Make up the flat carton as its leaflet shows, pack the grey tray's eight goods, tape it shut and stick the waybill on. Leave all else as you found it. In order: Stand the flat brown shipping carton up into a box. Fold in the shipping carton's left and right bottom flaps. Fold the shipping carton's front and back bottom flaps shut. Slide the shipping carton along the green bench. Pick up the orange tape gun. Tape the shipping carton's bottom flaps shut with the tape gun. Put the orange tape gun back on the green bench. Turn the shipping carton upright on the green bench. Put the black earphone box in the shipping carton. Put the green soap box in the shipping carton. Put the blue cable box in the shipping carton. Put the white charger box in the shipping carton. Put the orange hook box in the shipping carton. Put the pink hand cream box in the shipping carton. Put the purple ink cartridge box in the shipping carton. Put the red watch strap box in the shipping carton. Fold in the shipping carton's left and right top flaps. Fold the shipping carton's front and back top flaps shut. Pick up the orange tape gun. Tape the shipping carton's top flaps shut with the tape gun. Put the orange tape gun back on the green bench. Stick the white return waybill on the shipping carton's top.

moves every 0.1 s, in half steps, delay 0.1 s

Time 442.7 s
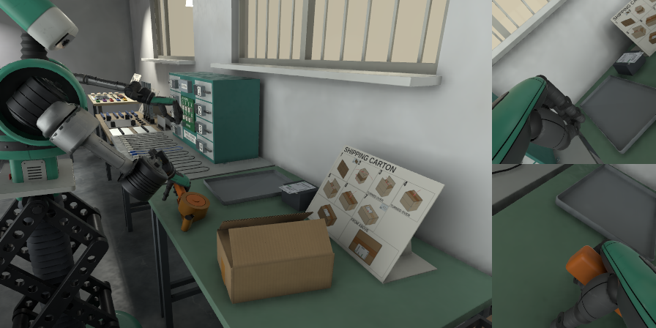C518 R431637564480596521583505555026t515491624i519534576m505532576r492524577l482528584e433578456 L427567601542591503410542495000t512457621i522451625m504449626r487449622l472447610e302519602

Rt500514500i500501494m500502494r500502496l502501496
Rt499524502l503500495
Rt499536502r499502495l503499494
Rt500536499m500501494r499502495l502499494
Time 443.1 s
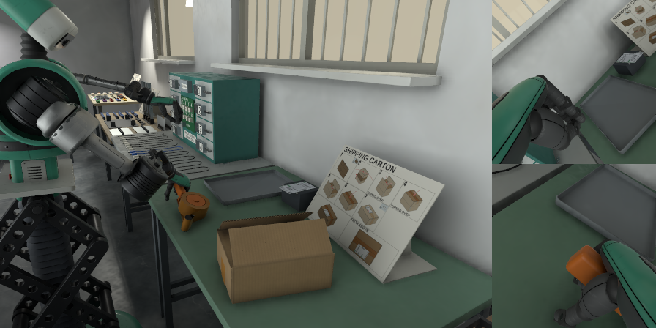C518 R431637564480596521583505555009t514509626i519534575m505533575r492526574l482528580e433578456 L427567601542591503410542495000t512457621i522451625m504449626r487449622l472447610e302519602

Rt499536495l502500495
Rt500535492l502501495
Rt505533490l502501495
R500498500t505533488l502501495
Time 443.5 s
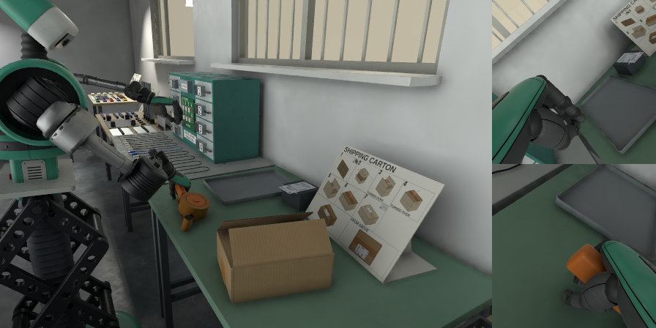C518 R431638564480596521583506555000t514535625i519536575m505534575r492528574l482527574e433578456 L427567601542591503410542495000t512457621i522451625m504449626r487449622l472447610e302519602

Rt505532487l502501495
Rt505531486l502500494
R500498500503500499500
hold
